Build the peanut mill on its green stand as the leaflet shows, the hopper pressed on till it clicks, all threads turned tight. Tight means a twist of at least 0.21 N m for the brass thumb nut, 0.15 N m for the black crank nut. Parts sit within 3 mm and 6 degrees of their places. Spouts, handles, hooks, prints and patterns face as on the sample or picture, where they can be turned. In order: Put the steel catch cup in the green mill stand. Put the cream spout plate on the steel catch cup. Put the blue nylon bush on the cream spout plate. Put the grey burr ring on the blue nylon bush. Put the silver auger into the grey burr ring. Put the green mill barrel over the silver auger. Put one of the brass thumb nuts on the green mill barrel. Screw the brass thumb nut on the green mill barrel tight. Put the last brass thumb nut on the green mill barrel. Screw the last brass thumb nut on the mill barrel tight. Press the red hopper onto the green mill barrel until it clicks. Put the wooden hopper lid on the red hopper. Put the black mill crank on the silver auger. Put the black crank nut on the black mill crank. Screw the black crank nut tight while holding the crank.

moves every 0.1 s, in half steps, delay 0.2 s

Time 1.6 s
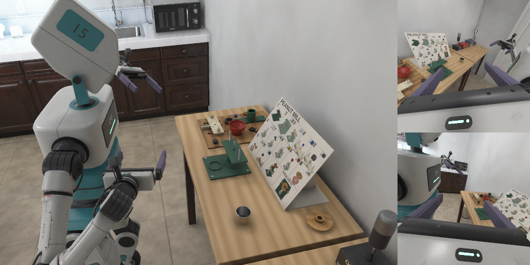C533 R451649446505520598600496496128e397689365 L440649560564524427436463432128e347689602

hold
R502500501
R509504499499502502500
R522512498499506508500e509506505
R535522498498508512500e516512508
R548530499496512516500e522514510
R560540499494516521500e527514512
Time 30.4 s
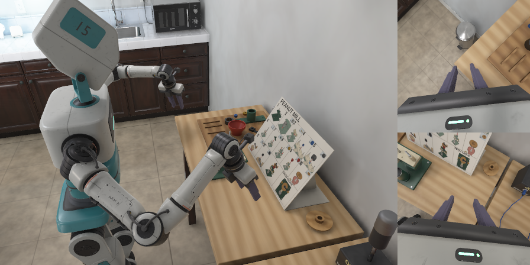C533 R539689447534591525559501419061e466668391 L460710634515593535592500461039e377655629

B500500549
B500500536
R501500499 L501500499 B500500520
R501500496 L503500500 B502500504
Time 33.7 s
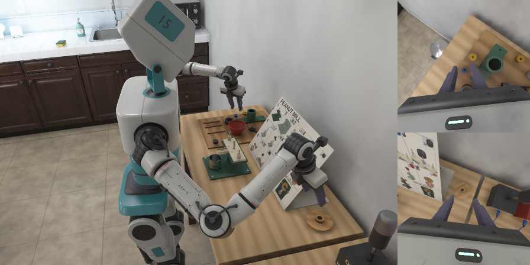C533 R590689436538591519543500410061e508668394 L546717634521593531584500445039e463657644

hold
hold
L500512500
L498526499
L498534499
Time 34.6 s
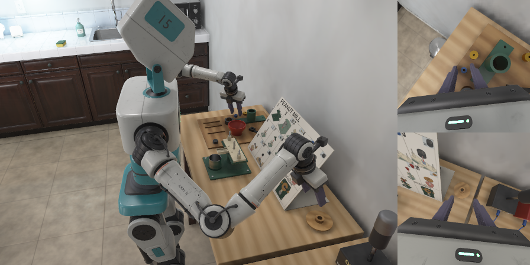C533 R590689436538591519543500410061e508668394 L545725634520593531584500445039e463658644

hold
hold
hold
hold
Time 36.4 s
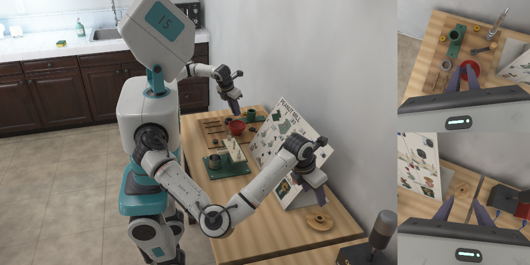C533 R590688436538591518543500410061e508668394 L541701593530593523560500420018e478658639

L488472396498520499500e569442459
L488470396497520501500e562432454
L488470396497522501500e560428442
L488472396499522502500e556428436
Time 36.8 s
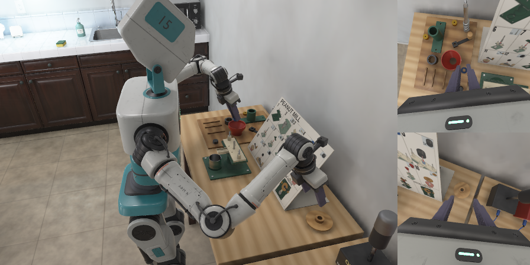C533 R590689436538591518543500410061e508668394 L539694570533592518548500412018e494649630

L488474396499522502500e549424427
L487480393498524499500e544438425
L488486396498526499500e542464424
L491504412497518501500e537488431
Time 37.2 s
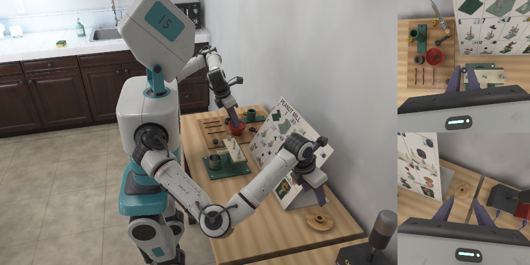C533 R590689436538591518543500410061e508668394 L536688547535593513533501405018e507632616

L492522434497508501500
L495528464
L499524487
L501514498
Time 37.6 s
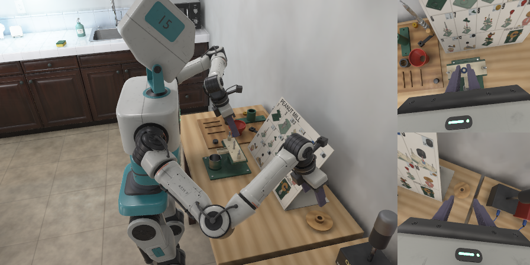C533 R590689435538591518543500410061e508668394 L534690530536593509522500402018e515628600

hold
hold
hold
hold
L500502500
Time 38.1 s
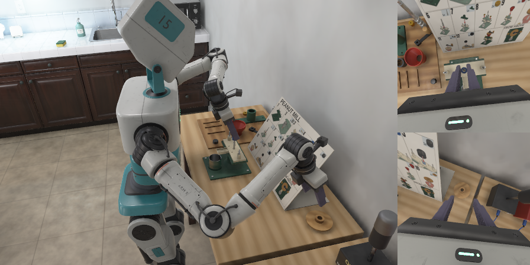C533 R590689436538591519543500410061e508668394 L534693529536593508522500402018e517629599

L501504503
L501508503
L502510501
L500512500
L500512500
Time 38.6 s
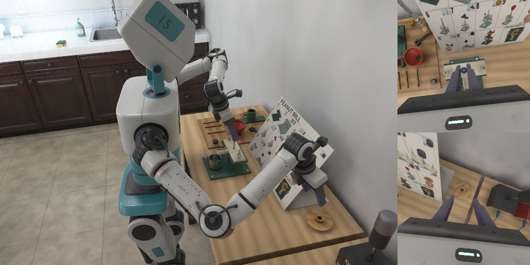C533 R590689436538591519543500410061e508668394 L534694530536593508522500402018e517630599

L500512500
L500510500
L500510500
L500510500
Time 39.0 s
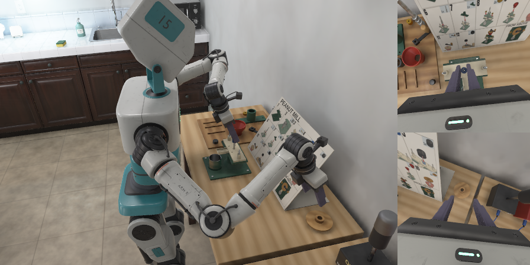C533 R590689436538591519543500410061e508668394 L534697530536593508522500402018e517631599

L500512500
L500512500
L500512500
L500512500
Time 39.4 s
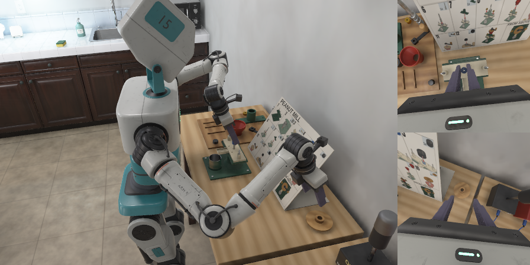C533 R590689436538591519543500410061e508668394 L534699530536593508522500402018e517633599

L500510500
L500510500
L500512500
L500512500
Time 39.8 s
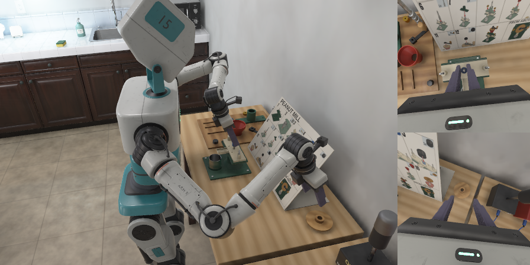C533 R590689436538591519543500410061e508668394 L534701530536593508522500402018e518634599

L500510500
L500510500
L500512500
L500512500
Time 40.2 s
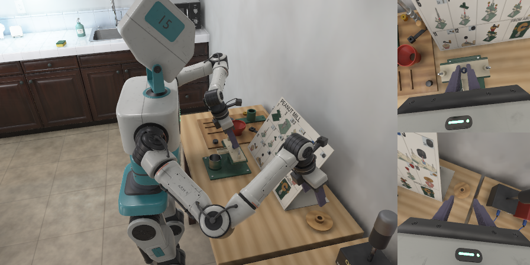C533 R590689436538591519543500410061e508668394 L534704530536593508522500402018e518636599

L500508500
hold
hold
L500502500502500501516
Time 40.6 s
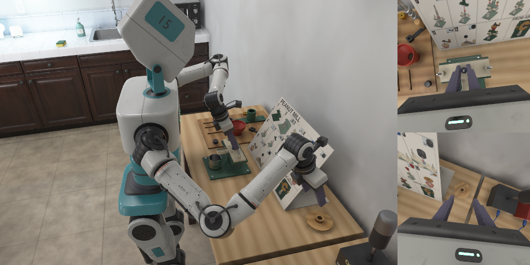C533 R590689436538591519543500410061e508668394 L534706530536593508522500402018e518637599

hold
hold
hold
hold
hold
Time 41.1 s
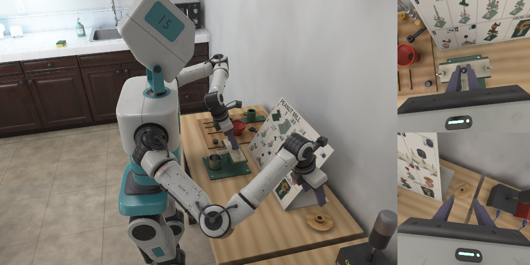C533 R590689436538591519543500410061e508668394 L534706530536593509522501403018e518637598

L500490500
L500470500
L500450511498498499500
L499436528497494501500
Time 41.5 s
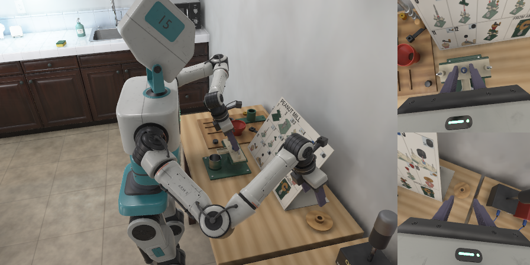C533 R590689436538591519543500410061e508668394 L534705530536593509522501402034e518636598

L500442554499492502540
L500460580501490503500
L501482598501490503500e442498591
L501500604499492502500e430510592
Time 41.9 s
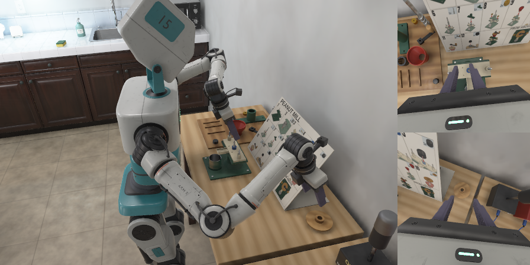C533 R590689436538591519543501410061e508668394 L534693536535593509526500403034e514631605

L500512606499492502500e423524589
L500518606501492503500e417526581
L501518604502492501500
L501518604500492500500
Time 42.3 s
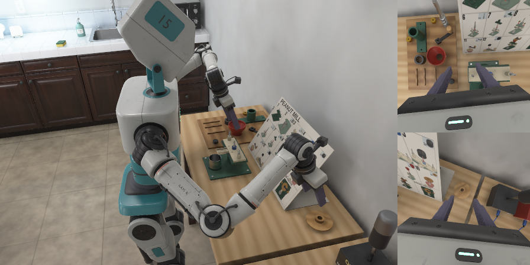C533 R590689436538591519543501410061e508668394 L534692558533594511532499405074e499633625

L500518606499492502500
L500518606501492503500
L501520604502492501500
L502524602500492500500
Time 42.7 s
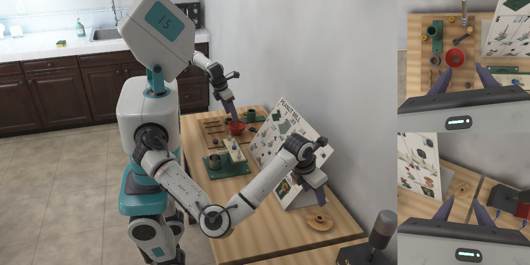C533 R590689436538591519543501410061e508668394 L534696581532594512537499407074e478640639

L502532600499490502500
L500544595501490503500
L501556578502494501500
L500564554
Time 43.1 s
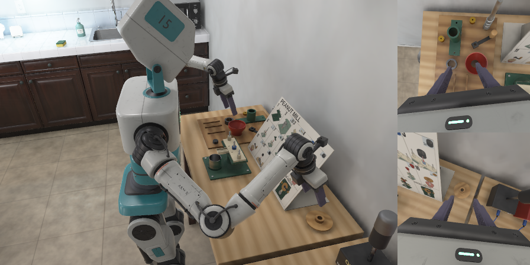C533 R590688436538591519543501410061e508668394 L535703606529595514544499410074e456646645

L501556530
L500540511
L500522500
hold
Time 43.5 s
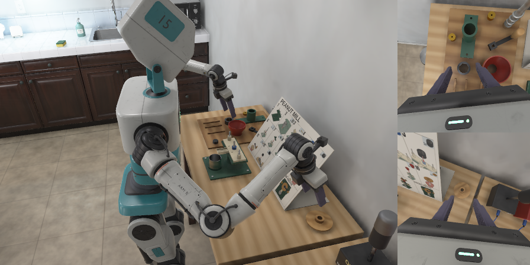C533 R590689436538591519543500410061e508668394 L534714616529595515545500411074e451647646

hold
L500500500
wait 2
L500514500
L502528501
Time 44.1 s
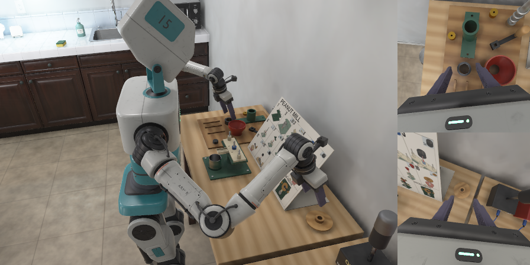C533 R590689436538591518543500410061e508668394 L534717616529595515545500411074e451648646

L502536501
L502534501500500500460
L500526500500500500460
L500514500500500500460
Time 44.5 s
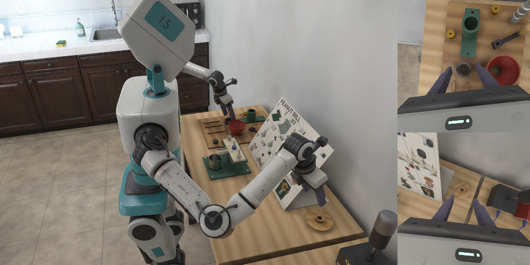C533 R590689436538591519543500410061e508668394 L535722616529595515545500411074e452648646

L500506500
L500502500500500500460
L500500500500500500460
L500500500500500500490
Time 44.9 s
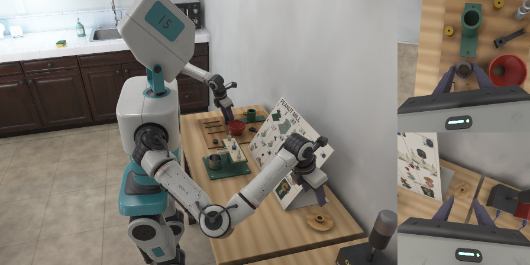C533 R590689436538591519543500410061e508668394 L535726617529595515545500411048e453649646

L500500500500500500490
L500500500500500500490
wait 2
L498478499
L500454496
L501430481500504500500
L501416461500508500500
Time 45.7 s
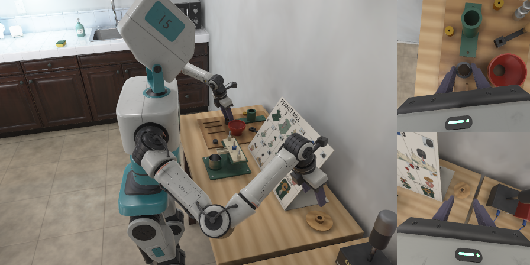C533 R590689436538591518543500410061e508668394 L535725616529595515545500411048e452649646

Re500500500 L500418437500508500500e534482496
L499430418500508500500
L500444405500510500500
L498458398500510500500
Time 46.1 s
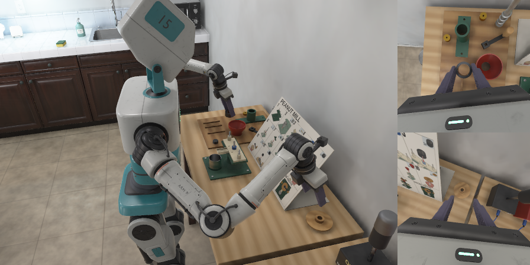C533 R590689436538591518543500410061e508668394 L535708608530595513541500409048e455646646

L500464394500508500500
L499468392499506502500
L501468392498508499500e595464452
L500468394498508499500e590460444
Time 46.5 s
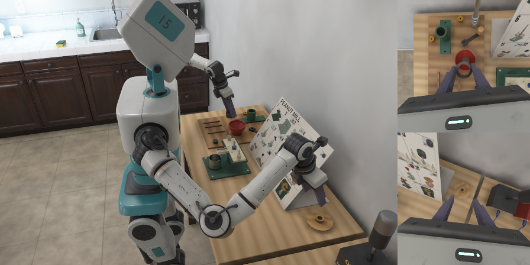C533 R590689436538591518543500410061e508668394 L534698587531594512535500406048e473642641

L498468393498508499500e588460432
L498468393500508500500
L499470392500508500500
L499480392497508501500
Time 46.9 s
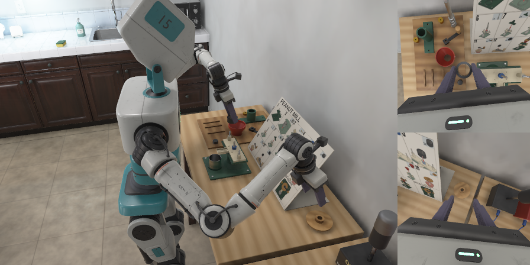C533 R590689436538591518543500410061e508668394 L534691563531594510530500405048e494633629

L499500396498510499500
L499524407498508499500
L499550433
L501564461498502499500
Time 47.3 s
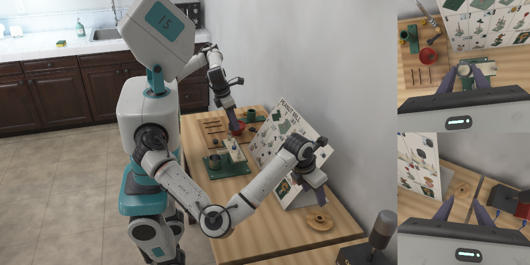C533 R590689436538591518543500410061e508668394 L534687540532595508524501403048e510628609

L500554483
L500534496e504512495
L498516499
hold
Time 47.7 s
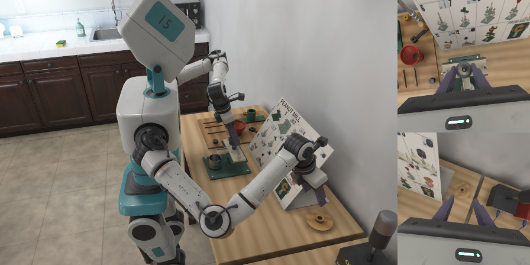C533 R590689436538591518543500410061e508668394 L534699530532595507522500402048e517633600

hold
hold
hold
L500500500
L499504502502500501500
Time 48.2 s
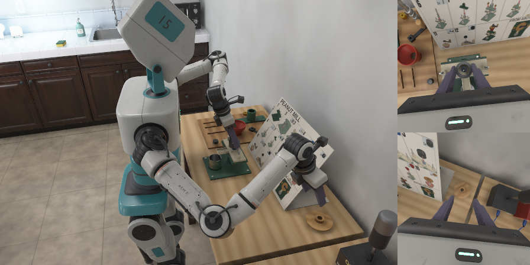C533 R590689436538591519543500410061e508668394 L534701529532595507522500402048e517633600

L499506502
L500508500
L500508500
L500508500
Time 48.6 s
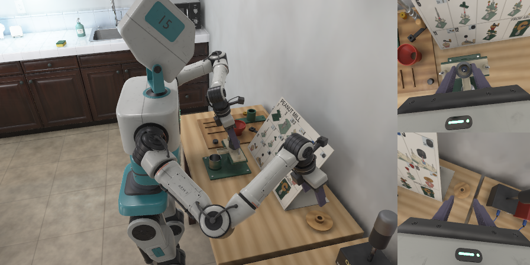C533 R590689436538591519543500410061e508668394 L534702530532595508522501402048e517633599

L500508500
L500508500
L498508499
L498508499
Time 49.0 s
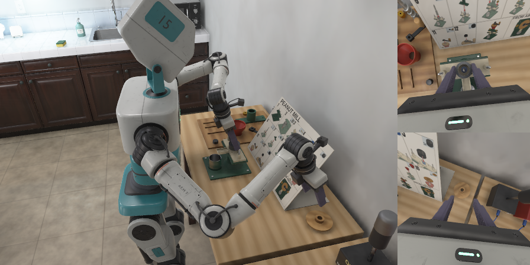C533 R590689436538591519543500410061e508668394 L534704530531595508522501402048e517634599

L500506500
hold
hold
L500502500500500500516
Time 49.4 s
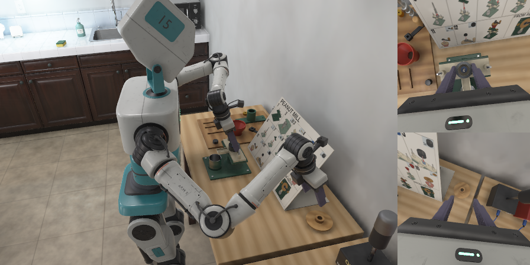C533 R590689436538591519543500410061e508668394 L534705530532595507522500402048e518635599

hold
hold
hold
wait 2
L500490500
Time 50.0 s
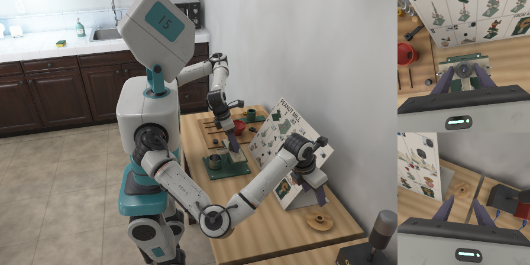C533 R590689436538591519543500410061e508668394 L534706530532595507522500402064e518636599

L501470503
L509450510500502500480
L523432524500506500500
L537428541500508500500
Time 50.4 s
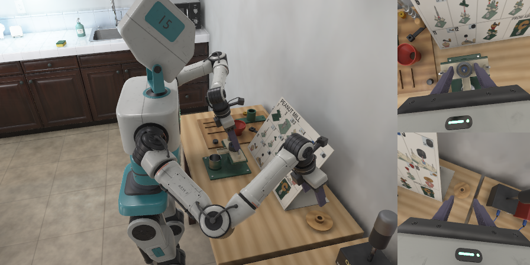C533 R590689436538591519543500410061e508668394 L534701530532595507522500402064e517634600

L549434555501508498500
L557444562501510498500
L561450568501510498500
L564454571499508497500
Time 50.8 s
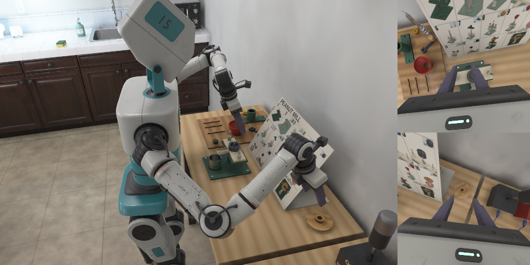C533 R590689436538591519543500410061e508668394 L543687540533594505516500401044e511629609

L564456571500508496500
L565458569502508496500e470492531
L565458569502508496500
L565458569501508498500
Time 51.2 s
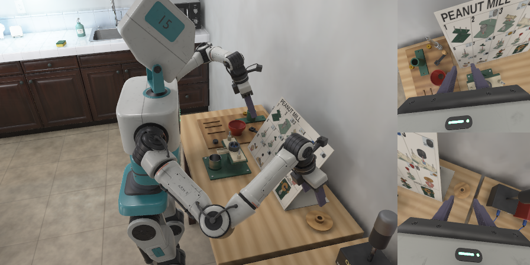C533 R590689436538591519543500410061e508668394 L556677555534594503509499400044e503629619

L564458571501508498500
L564460571502508496500
L564464571502508496500
L564478571502510496500
